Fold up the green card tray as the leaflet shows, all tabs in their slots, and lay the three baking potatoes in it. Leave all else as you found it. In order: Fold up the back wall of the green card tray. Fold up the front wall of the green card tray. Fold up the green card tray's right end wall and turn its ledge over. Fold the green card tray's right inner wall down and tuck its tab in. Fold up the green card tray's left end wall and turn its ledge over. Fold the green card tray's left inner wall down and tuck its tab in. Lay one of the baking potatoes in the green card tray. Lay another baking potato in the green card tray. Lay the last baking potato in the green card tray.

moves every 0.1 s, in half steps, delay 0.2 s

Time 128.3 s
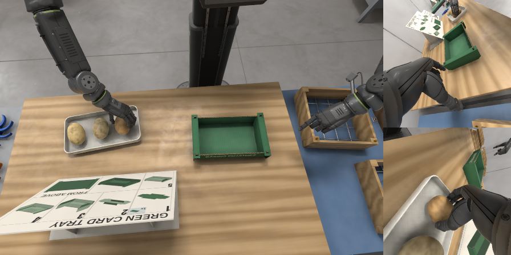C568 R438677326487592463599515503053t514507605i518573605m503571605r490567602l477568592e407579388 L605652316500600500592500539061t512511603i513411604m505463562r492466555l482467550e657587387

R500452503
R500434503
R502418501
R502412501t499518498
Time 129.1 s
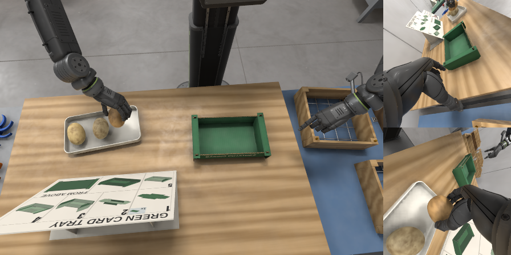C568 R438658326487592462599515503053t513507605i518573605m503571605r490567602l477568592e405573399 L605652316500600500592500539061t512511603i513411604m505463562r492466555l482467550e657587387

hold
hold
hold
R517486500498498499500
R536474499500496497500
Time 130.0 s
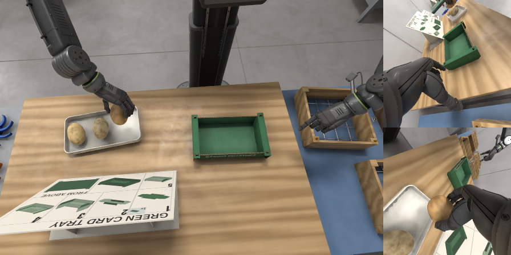C568 R448652325489592462599514505053t513507605i518573605m503571605r489566602l477568592e405573399 L605652316500600500592500539061t512511603i513411604m505463562r492466555l482467550e657587387

R638474493499494494500
R642478494499494494500
R642482494499494494500
R642484494500494493500
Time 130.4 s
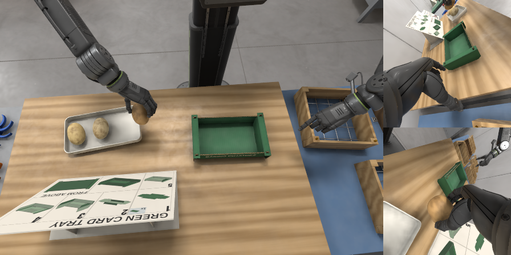C568 R467648324492592462599512508053t513507605i518573605m503571605r489566602l477568592e406575390 L605652316500600500592500539061t512511603i513411604m505463562r492466555l482467550e657587387

R642486494500494493500t499518498i498489499m501493499e534526393
R644488495500494493500
R644490495499494494500
R644492495499494494500
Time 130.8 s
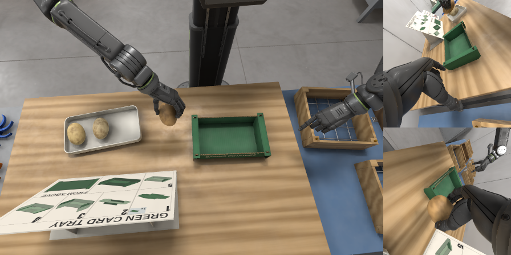C568 R490647322496593463599509511053t512507605i517572605m504571605r489566602l477568592e411580374 L605652316500600500592500539061t512511603i513411604m505463562r492466555l482467550e657587387

R642496494499494494500
R642500494500494493500
R642504494500492493500
R642508494500492493500
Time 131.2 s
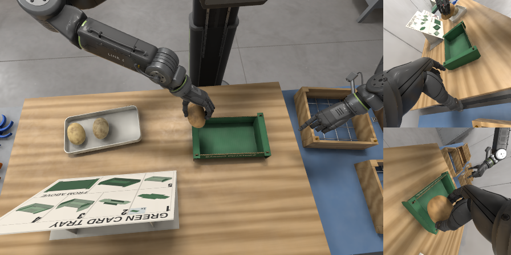C568 R513646321500593463599506515052t512507605i517572605m504571605r489566602l477568592e423585355 L605652316500600500592500539061t512511603i513411604m505463562r492466555l482467550e657587387

R642516494500492493500
R639526494500492493500
R628542496500492493500e612548444
R614558498500492493500e603550459
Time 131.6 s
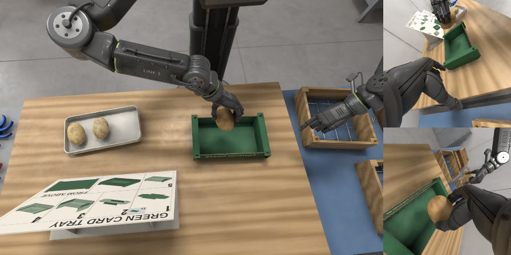C568 R536649319504593464598503519052t512507605i516572605m504571605r489566602l477568592e440592341 L605652316500600500592500539061t512511603i513411604m505463562r492466555l482467550e657587387

R586574499e584552478
R556584499e562554494
R530584500e542550504
R512580501e526544509 L498498503
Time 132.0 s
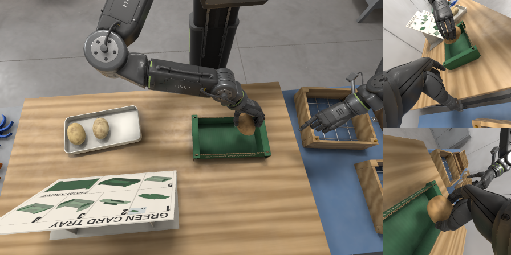C568 R552659318508593464597500522052t512507605i516572605m504571605r489566602l477568592e455600336 L605652316500600500592500539061t512511603i513411604m505463562r492466555l482467550e657587387

R500572503498500499500e517538510
R498562503
R498548503
R496538502
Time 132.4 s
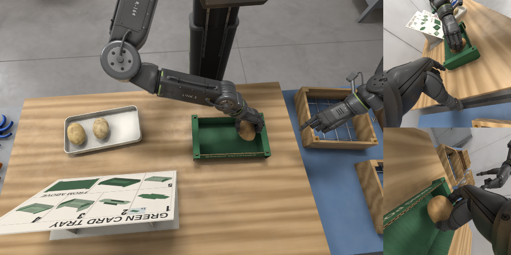C568 R554673318508593464597500522052t512507605i516572605m504571605r489566602l477568592e458607337 L605652316500600500592500539061t512511603i513411604m505463562r492466555l482467550e657587388

R496526502
R496516502
hold
R499502502
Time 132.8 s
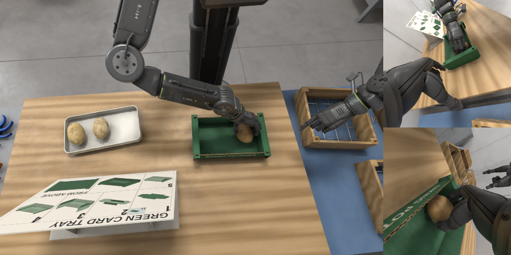C568 R554677318509593464597500522052t512507605i516572605m504571605r489566602l477568592e459609339 L605652316500600500592500539061t512511603i513411604m505463562r492466555l482467550e657587388

Rt501518498i501490500m499493499r501499501
hold
hold
hold
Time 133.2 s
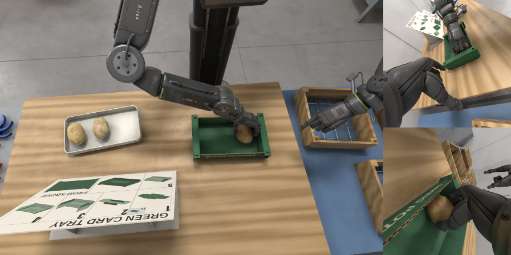C568 R554677318509593464597500522052t512507605i517572605m503571605r490566602l477568592e459610339 L605652316500600500592500539061t512511603i513411604m505463562r492466555l482467550e657587388

hold
R496498502
hold
hold
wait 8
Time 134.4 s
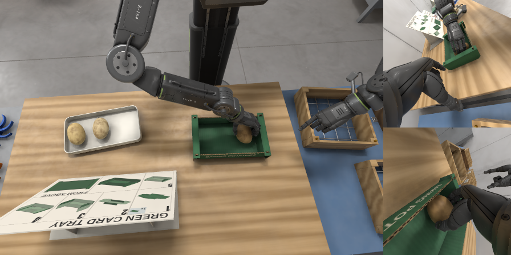C568 R554677318509593464597500522052t512507605i517573605m503571605r490566603l477568592e459609339 L605652316500600500592500539061t512511603i513411604m505463562r492466555l482467550e657587388

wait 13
Rt501515499i499491500m501494499r499499500
Rt501506500i500496500m500498500
Rt500499500i500501500m500501500r500501500
Rl500501500
Rt499499500i500502500m500502500r501503500l500503500
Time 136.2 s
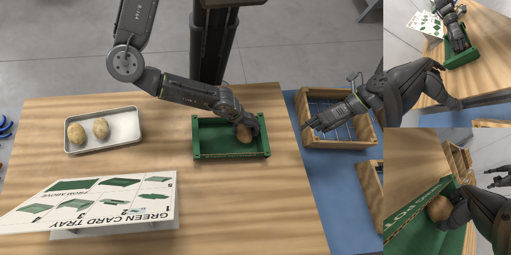C568 R554677318509593464597500522055t513505605i517574605m503572605r490567603l477568592e459609339 L605652316500600500592500539061t512511603i513411604m505463562r492466555l482467550e657587388

Rt500498500i500502500m500502500r501503500l500504500
Rt500496500i500504500m500504500r500505500
Rl500502500
Rl500502500
Ri500499500m500502500
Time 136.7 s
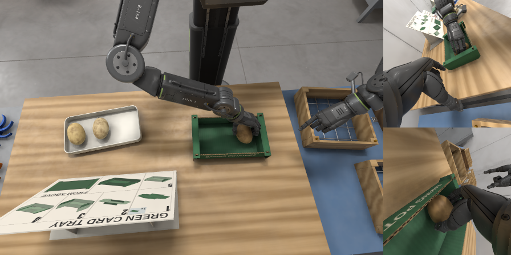C568 R554677318509593464597500522063t513501605i517578605m503576605r490572603l476573592e459609339 L605652316500600500592500539061t512511603i513411604m505463562r492466555l482467550e657587388

Ri500499500
R498496503
R498494503m500502500
R499484502
R499474502
R499456502
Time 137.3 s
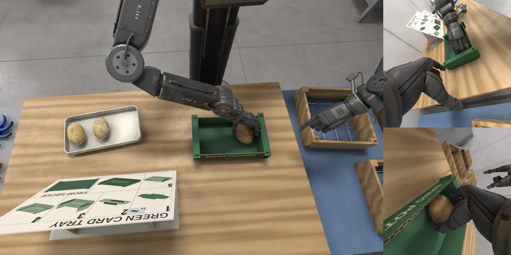C568 R554676318509593464597500522064t513501605i517577605m503577605r490572603l476574592e459609339 L605652316500600500592500539061t512511603i513411604m505463562r492466555l482467550e657587388

R498442503
R488432503r500503500l500503499
R473426502m500499500r500506500l500505499
R446428502
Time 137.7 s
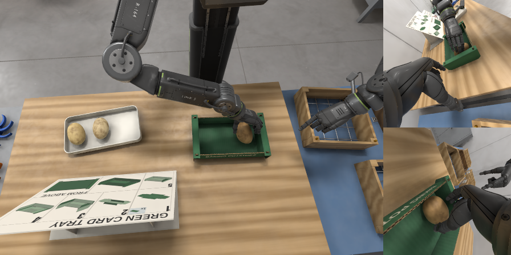C568 R554670318509593464597500522064t513501605i517577605m503578605r490572603l476574592e457605337 L605652316500600500592500539061t512511603i513411604m505463562r492466555l482467550e657587388

R418432503500502503500
R394442506499502504500t500501500
R377450508501502506500
R367458508501502506500
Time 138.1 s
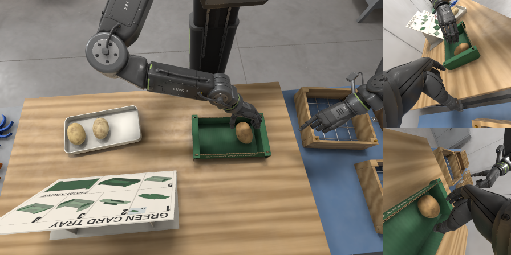C568 R545659319508593463598500522064t513501605i517577605m503577605r490578603l476579590e446597339 L605652316500600500592500539061t512511603i513411604m505463562r492466555l482467550e657587388

R362464507501502506500
R360472508501502506500e404440576
R360476508501504506500
R360480508502504507500
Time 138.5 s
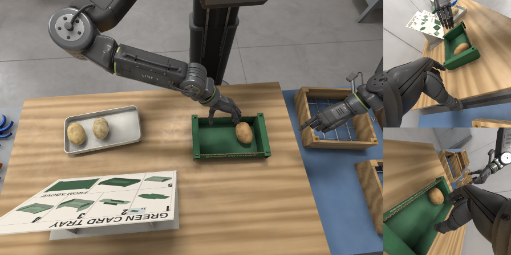C568 R524652319505593463598503521063t513502605i517577605m503577605r490578603l476579590e429588350 L605652316500600500592500539061t512511603i513411604m505463562r492466555l482467550e657587388

R358482506501504508500
R358484506
R358486506500502507500
R358490506500502507500
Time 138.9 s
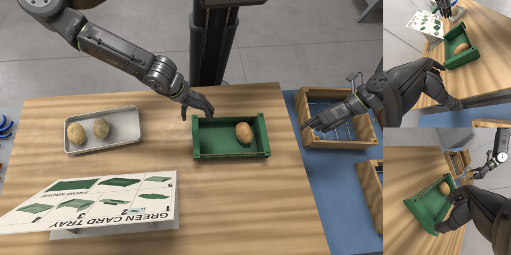C568 R498648320501593463598507519063t513502605i517577605m503577605r490578603l476579590e415581365 L605652316500600500592500539061t512511603i513411604m505463562r492466555l482467550e657587388

R358492506500504507500
R358494506502504507500
R357496508502504507500
R357498508501502508500
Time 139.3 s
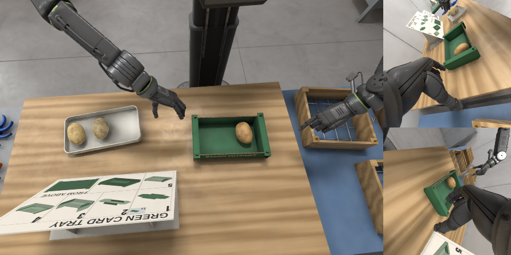C568 R479647321498593463598510518063t513502605i517577605m503577605r490578603l476579590e408577382 L605652316500600500592500539061t512511603i513411604m505463562r492466555l482467550e657587387

R355500507500504507500
R355504507500504507500
R357506508500504507500
R362510507500504507500e497498538 Le500500500
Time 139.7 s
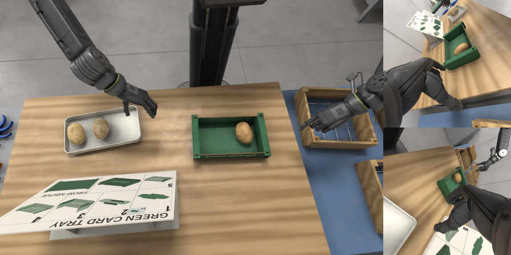C568 R456647322494593463598513516063t513502605i517577605m503577605r490578603l476579590e406574394 L605652316500600500592500539061t512511603i513411604m505463562r492466555l482467550e657587387

R371512506500504507500
R384516506500502507500
R395520507501502508500
R414522505500502507500
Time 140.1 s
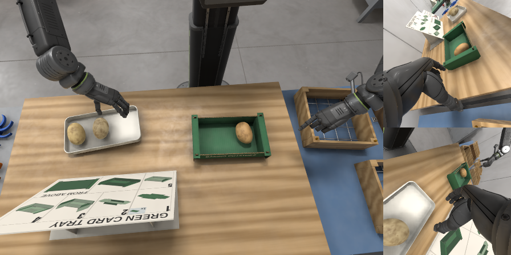C568 R434648322491593463598516514063t513502605i517577605m503577605r490578603l476579590e405574399 L605652316500600500592500539061t512511603i513411604m505463562r492466555l482467550e657587387

R429526505500502507500
R449526505
R466526505501502506500
R482520504
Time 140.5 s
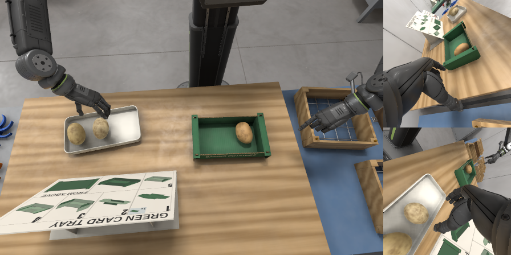C568 R420652323487592463597519514063t513502605i517577605m503577605r490578603l476579590e405574399 L605652316500600500592500539061t512511603i513411604m505463562r492466555l482467550e657587387

R492512504500502503500
hold
hold
hold
